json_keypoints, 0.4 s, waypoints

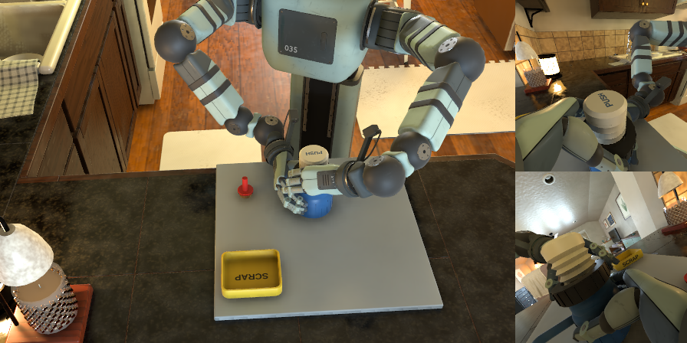R 498 175 966, 22 96 -17, 98 -22 2, 73, tips 12 -4 105, 17 83 105, 3 82 107, -11 82 104. L 501 173 1014, -63 -31 -72, -44 90 0, 77, tips 11 7 103, 19 -84 105, 2 -83 107, -11 -101 98. Base. Camera 1273 393 1799, -66 -29 -69, -38 93 -3
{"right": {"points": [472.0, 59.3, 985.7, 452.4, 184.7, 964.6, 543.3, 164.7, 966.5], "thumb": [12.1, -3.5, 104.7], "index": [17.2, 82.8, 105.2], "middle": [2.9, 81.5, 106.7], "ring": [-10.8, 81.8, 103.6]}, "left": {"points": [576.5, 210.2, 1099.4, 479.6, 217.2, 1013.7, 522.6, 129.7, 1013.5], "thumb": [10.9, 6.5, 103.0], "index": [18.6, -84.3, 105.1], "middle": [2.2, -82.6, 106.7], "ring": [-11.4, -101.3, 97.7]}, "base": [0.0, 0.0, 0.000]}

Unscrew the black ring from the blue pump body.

{"right": {"points": [472.6, 59.4, 985.9, 459.5, 183.2, 964.0, 536.7, 166.2, 964.9], "thumb": [12.3, 24.5, 105.7], "index": [15.4, 70.0, 106.2], "middle": [4.1, 66.6, 106.0], "ring": [-10.1, 76.5, 103.9]}, "left": {"points": [550.0, 242.0, 1099.1, 467.4, 197.4, 1013.7, 534.7, 149.8, 1013.3], "thumb": [12.2, -18.8, 102.3], "index": [18.3, -72.8, 106.3], "middle": [4.0, -60.2, 104.8]}, "base": [-0.1, -0.2, 0.000]}
